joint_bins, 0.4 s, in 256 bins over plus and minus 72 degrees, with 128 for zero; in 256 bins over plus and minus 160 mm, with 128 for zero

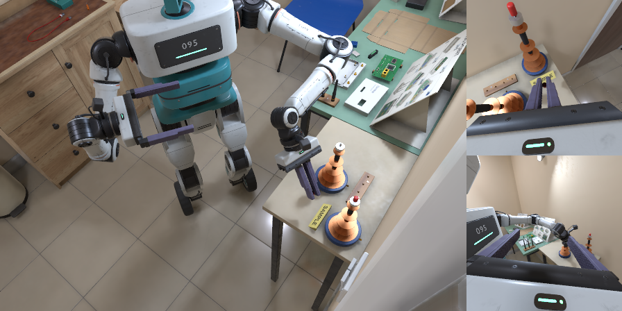R joints 29 23 9 122 -69 88 -13, 368 -91 395, 3 100 -7, 97 -4 -24, 128. L joints 75 39 -85 101 -138 79 78, 607 201 110, 58 13 -80, 22 -98 0, 12. Torso joints 391. Base. Camera 1034 -142 1074, -56 14 -82, 36 93 -8

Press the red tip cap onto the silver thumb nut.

128 128 128 128 128 128 128 255 140 147 137 140 146 133 113 1 128 128 128 128
